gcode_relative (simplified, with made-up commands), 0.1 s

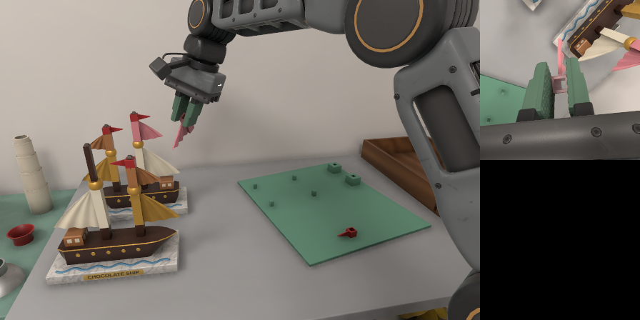R 520 311 1055, 6 34 -94, 53 79 32, 16. Base. Camera -105 317 1240, 89 -17 -41, -19 -98 0

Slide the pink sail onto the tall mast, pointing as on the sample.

G91 G1 X-2.7 Y10.2 Z8.1 A3.2 B3.0 C-5.4 S13.2
